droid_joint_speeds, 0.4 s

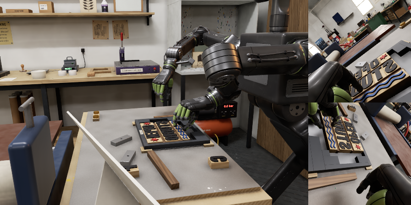R joints 134 72 -143 127 89 -37 6, 397 -238 89, 0 0 -100, 71 70 0, 15, tips 15 25 124, 15 68 125, 7 43 74, -10 40 66, -21 39 59. L joints 93 10 -122 132 21 -108 130, 398 16 49, 45 0 -89, -89 -2 -45, 15, tips 16 -25 124, 15 -66 125, 6 -44 65, -10 -42 58, -22 -41 53. Torso joints 383. Base. Camera 657 906 386, -17 -95 -26, -98 18 -2

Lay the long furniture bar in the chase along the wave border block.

[0.00, 0.00, 0.00, 0.00, 0.00, 0.00, 0.01, 0.84, 0.000, 0.000, 0.000, 0.000, 0.000, 0.000, 0.000, 0.000, 0.000, 0.000, 0.000, 0.000, 0.000, 0.000, 0.000, 0.29, 0.37, 0.12, 0.16, 0.22, 0.31, -0.20, 0.86, 0.000, 0.000, 0.000, 0.000, -0.003, 0.000, 0.000, 0.006, 0.012, 0.000, 0.000, 0.015, 0.002, 0.003, 0.014, 0.000, 0.000, 0.000, 0.000]
